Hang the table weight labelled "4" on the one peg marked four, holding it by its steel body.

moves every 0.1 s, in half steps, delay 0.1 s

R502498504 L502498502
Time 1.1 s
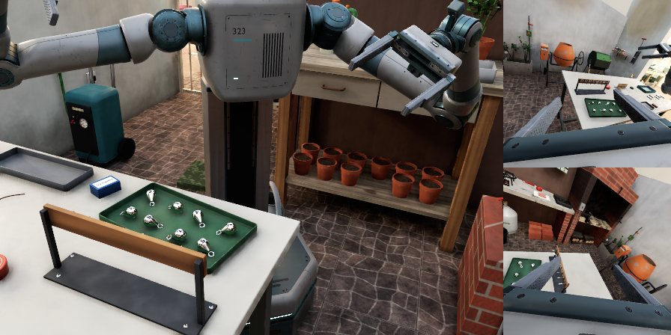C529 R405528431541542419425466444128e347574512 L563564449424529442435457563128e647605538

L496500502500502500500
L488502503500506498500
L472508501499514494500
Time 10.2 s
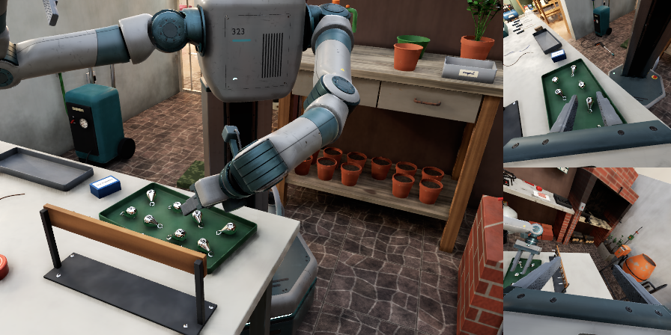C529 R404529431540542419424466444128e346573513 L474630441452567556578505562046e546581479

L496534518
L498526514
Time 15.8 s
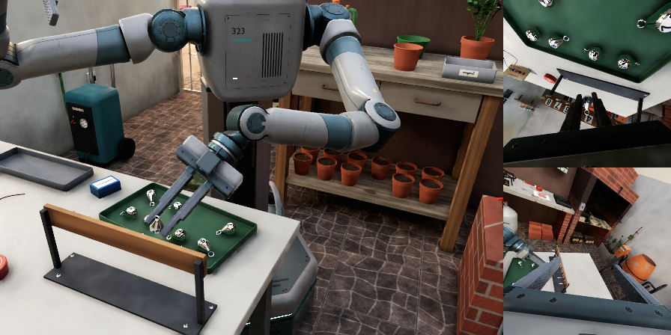C529 R404528431541542419424466444128e346573512 L460620406440555442580545460023e575598484

L499500472473494473500
L501500478481496478500
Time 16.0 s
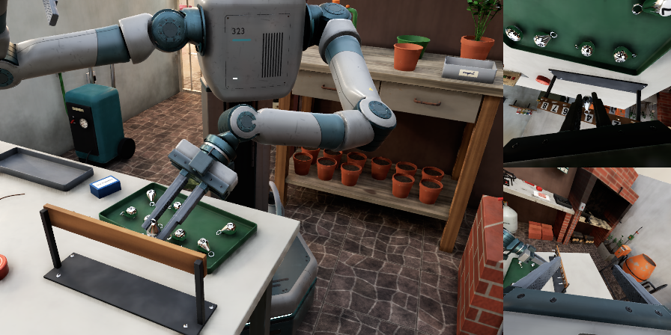C529 R404529431541542419424466444128e346573512 L459620403446554436584534457023e572597483

L500500486486498484500
hold
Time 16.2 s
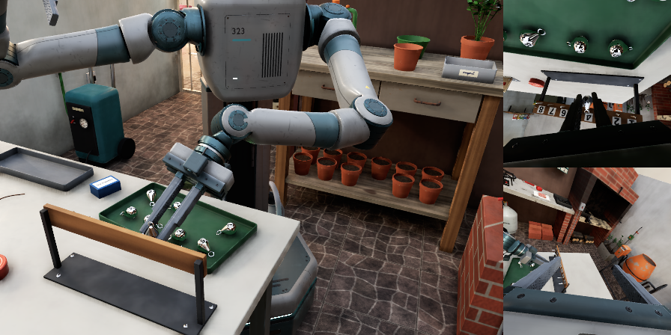C529 R404529431541542419424466444128e346573512 L459620401450554432587525457023e569595482

hold
hold
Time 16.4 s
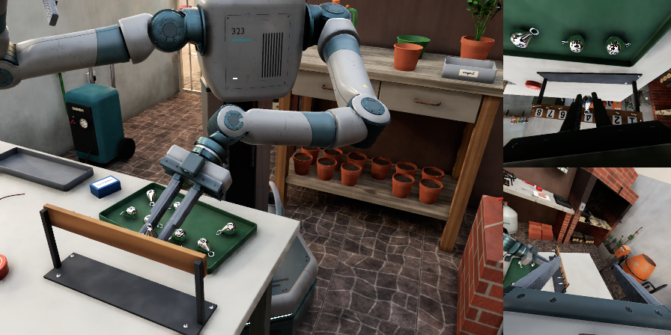C529 R404529431541542419424466444128e346573512 L459621400453554430588520456023e568595482

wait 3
L498498500
hold
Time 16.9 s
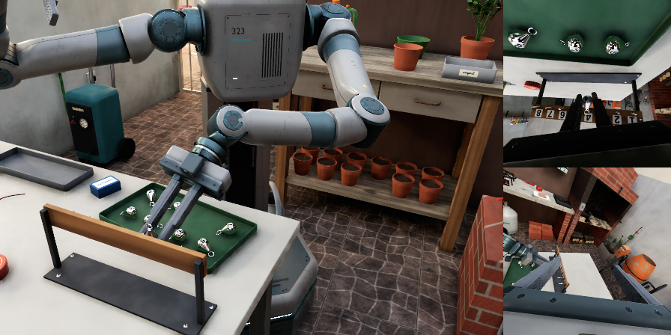C529 R404528431541542419424466444128e346573512 L459621399453553430588520456023e568595482

hold
hold
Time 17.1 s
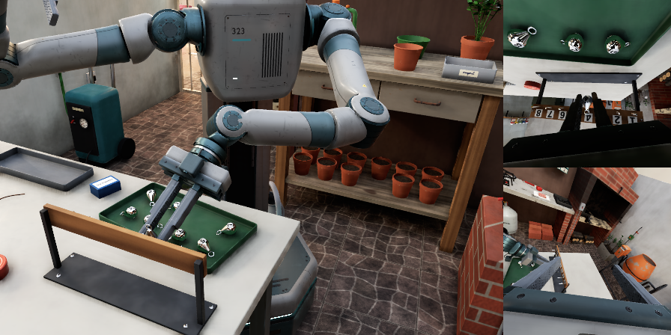C529 R404528431541542419424466444128e346573512 L459621399453553430588520456023e568595482

hold
L498500496
L497502490
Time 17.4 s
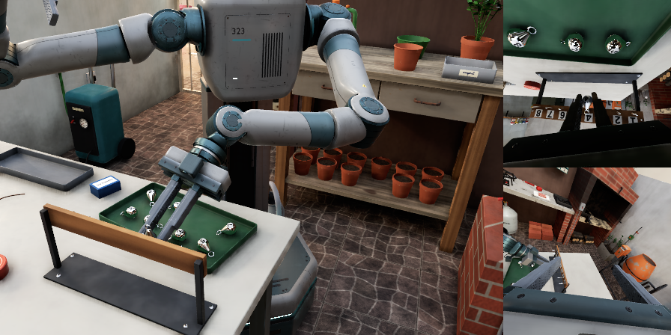C529 R404528431541542419424466444128e346573512 L459621399453553430588520456023e568594482

L494502483
L494502481
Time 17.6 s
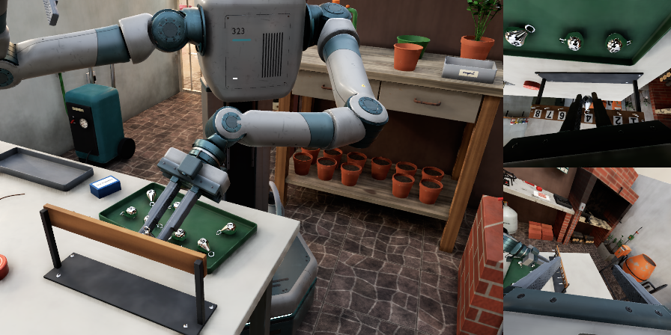C529 R404528431541542419424466444128e346573512 L458621398453553430588520456023e567594482

L492500481
L492500481
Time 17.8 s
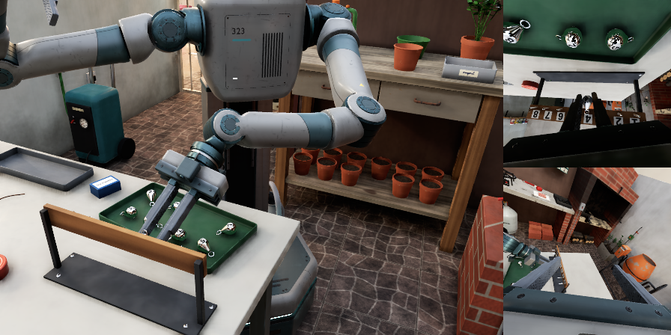C529 R404529431541542419424466444128e346573512 L458622396453553430588520456023e566594482

L492500481
L492500483
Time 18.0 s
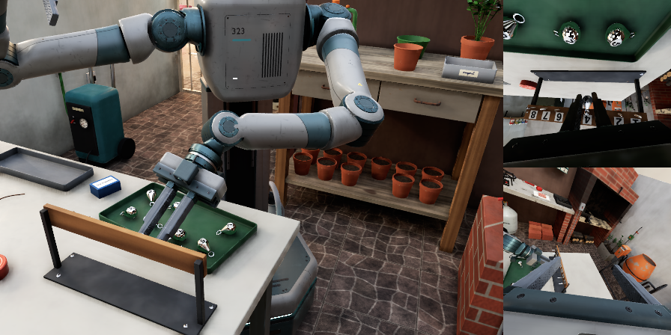C529 R404528431541542419424466444128e346573512 L457622394453553430588520456023e564593481

L494502485
L495502489
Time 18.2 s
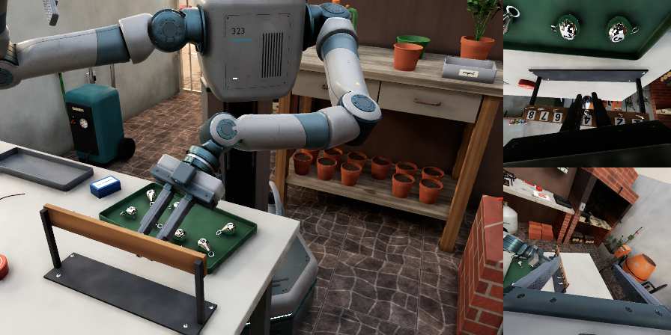C529 R404529431541542419424466444128e346573512 L456622393453553430588520456023e563593481

hold
hold
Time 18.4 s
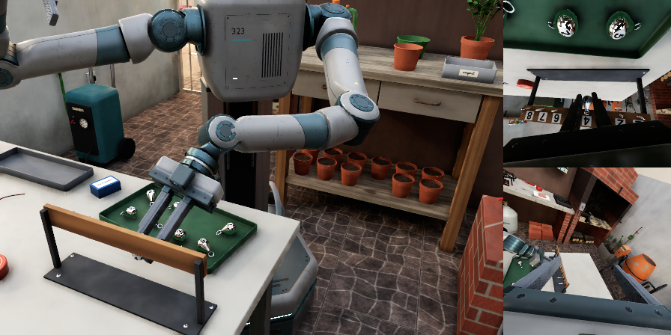C529 R404528431541542419424466444128e346573512 L456623391453553430588520456023e562593481

hold
hold
L502500502500500500519
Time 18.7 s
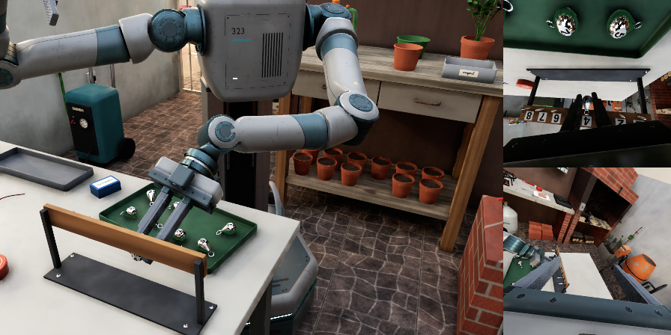C529 R404528431541542419424466444128e346573512 L456623391453553430588520456023e561593481

hold
hold
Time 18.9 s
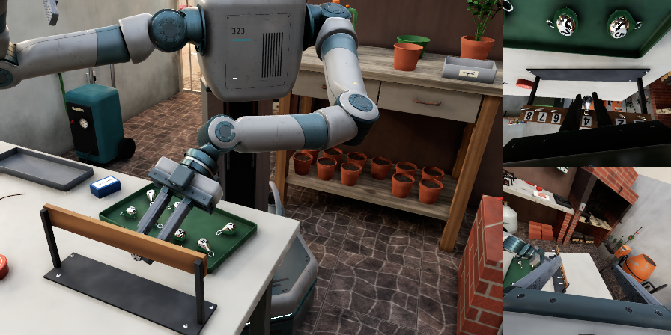C529 R404528431541542419424466444128e346573512 L456623391453553430588520456040e561593481

hold
L503494504
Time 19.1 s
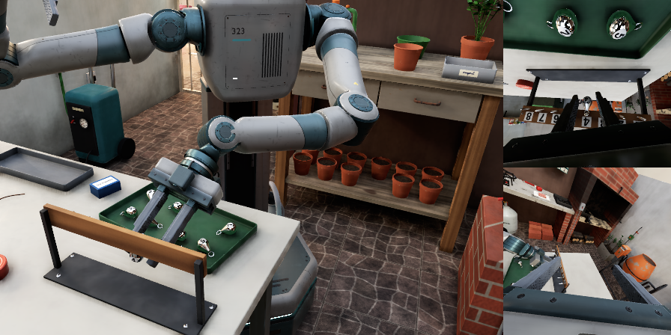C529 R404529431541542419424466444128e346573512 L456623391453553430588520456042e561593481

L507490509e502508502
L512484520e510506501
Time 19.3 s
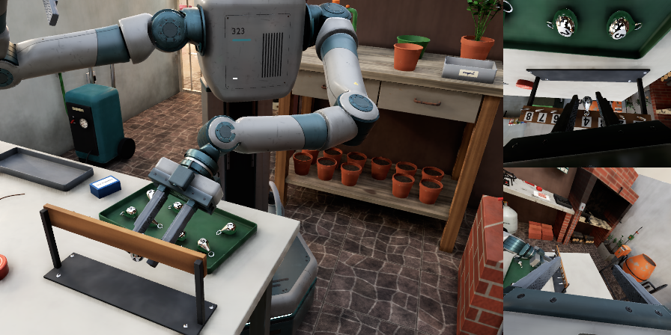C529 R404529431541542419424466444128e346573512 L456623391453553430588520456042e561593481

L519476530
L529462544500500500522
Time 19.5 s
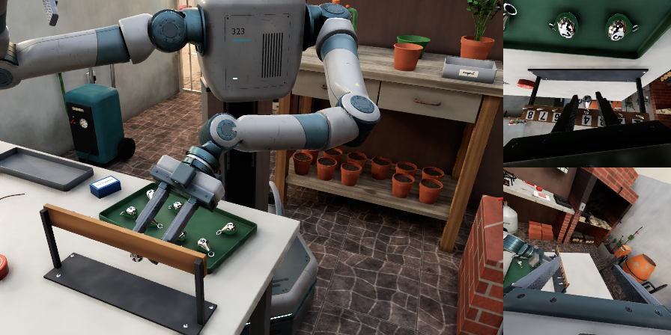C529 R404529431541542419424466444128e346573513 L457622393453553430588520456042e562593481

L538448557
L543438564500500500540
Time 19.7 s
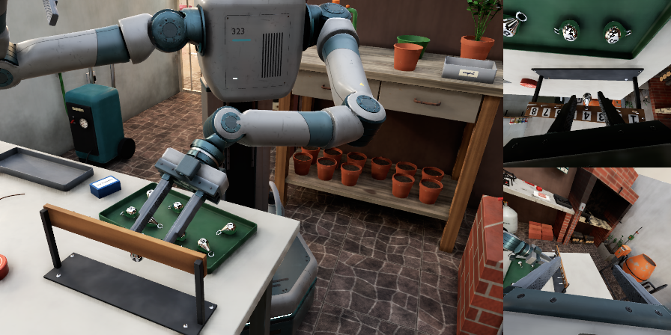C529 R404528431541542419424466444128e346573512 L460618397453553430588520456064e568593481

L543436565500500500540
L537440559500500500537
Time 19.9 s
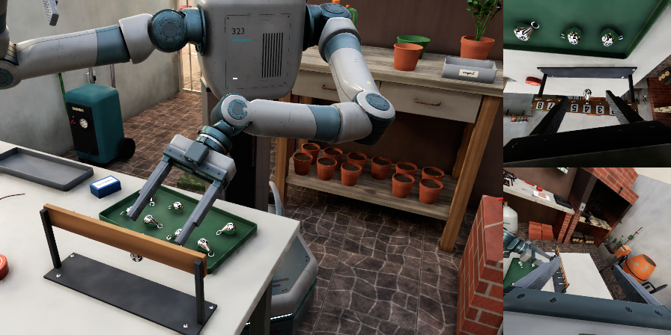C529 R405528431541542419425466444128e346573512 L462614401453553430588520456103e570592481

L531448548
L522464533
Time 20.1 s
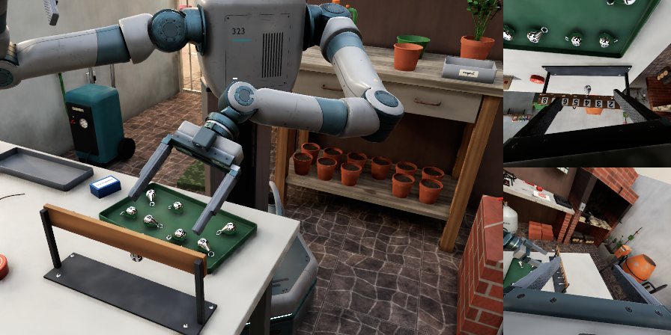C529 R405528431541542419424466444128e346573512 L465609406453553429588520456128e575590481

hold
L505490509
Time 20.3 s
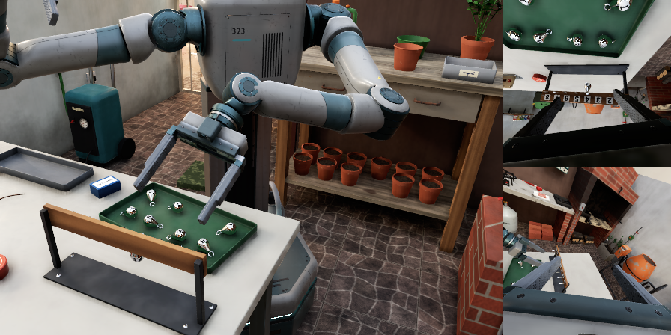C529 R404528431541542419424466444128e346573512 L467606408453553430588520456128e578589481

L502494504
hold
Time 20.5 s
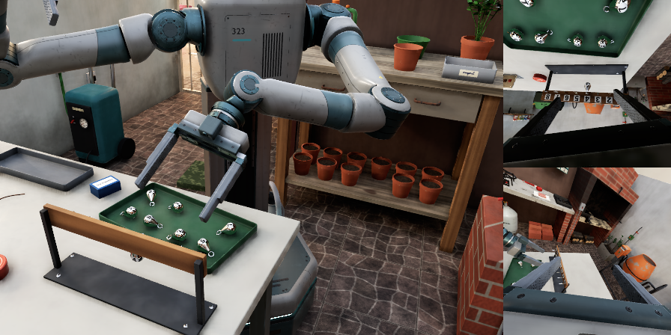C529 R404528431541542419424466444128e346573512 L467606409453553430588520456128e578588481

hold
hold
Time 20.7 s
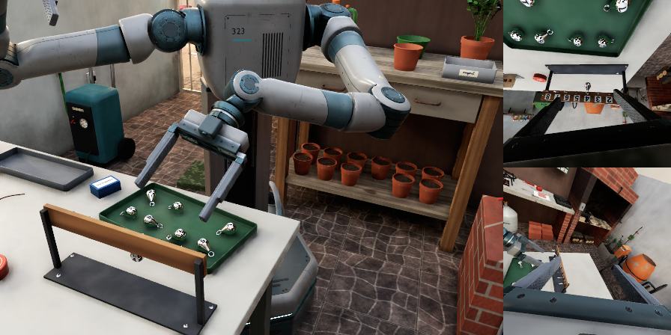C529 R404529431541542419424466444128e346573512 L467606409453553430588520456128e578588481

hold
hold
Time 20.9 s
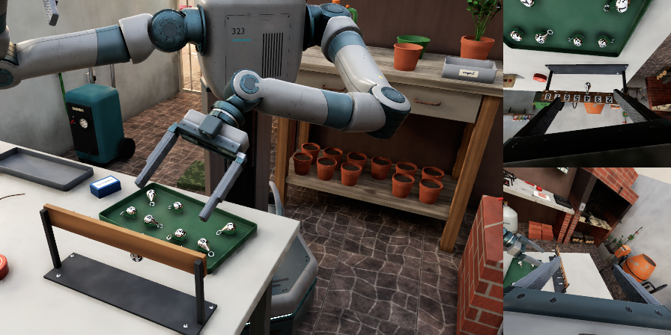C529 R404528431541542419424466444128e346573512 L467606409453553430588520456128e578588481

hold
hold
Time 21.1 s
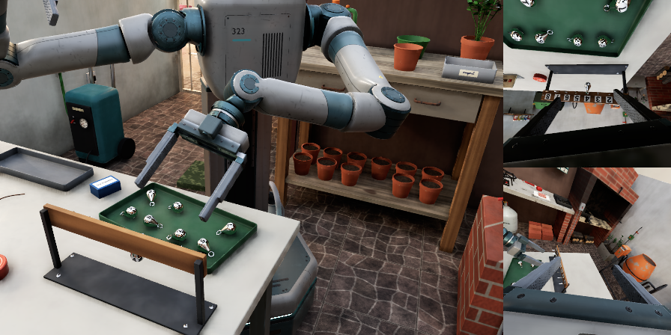C529 R404528431541542419424466444128e346573512 L467606409453553430588520456128e578588481

hold
hold
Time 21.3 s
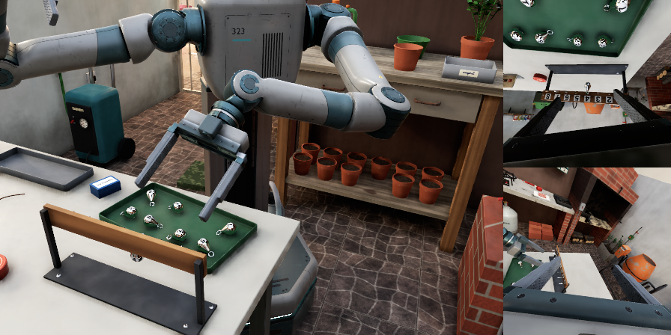C529 R404528431541542419424466444128e346573512 L467606409453553430588520456128e578588481

done
